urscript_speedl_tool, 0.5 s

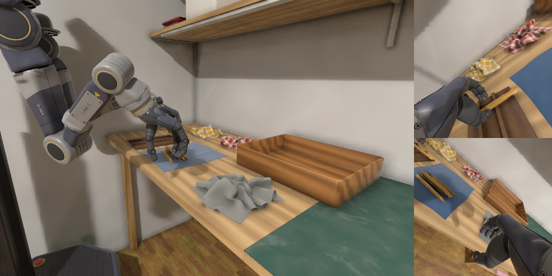R -111 201 563, 0 100 0, 82 0 58, 44, tips 15 18 124, 21 76 125, 4 76 125, -12 77 122, -28 79 109. L -167 256 1083, 10 99 7, -79 13 -60, 25, tips 15 -27 124, 24 -67 125, 7 -66 126, -10 -40 66, -21 -39 59. Base. Camera 1070, 0 27 96, 100 -1 0

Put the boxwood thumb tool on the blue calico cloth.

speedl(in_tool([0.000, 0.000, 0.000, 0.00, 0.00, 0.00]), a=5) # right
rq_move(139) # right
set_thumb([0.000, 0.000, 0.000]) # right
set_index([0.000, 0.000, 0.000]) # right
set_middle([0.000, 0.000, 0.000]) # right
set_ring([0.000, 0.000, 0.000]) # right
set_little([0.000, 0.000, 0.000]) # right
speedl(in_tool([-0.013, -0.001, 0.045, 0.01, 0.00, -0.01]), a=5) # left
rq_move(189) # left
set_thumb([0.000, 0.000, 0.000]) # left
set_index([0.000, 0.000, 0.000]) # left
set_middle([0.000, 0.000, 0.000]) # left
set_ring([0.000, 0.000, 0.000]) # left
set_little([0.000, 0.000, 0.000]) # left
set_base([0.000, 0.000, 0.000])
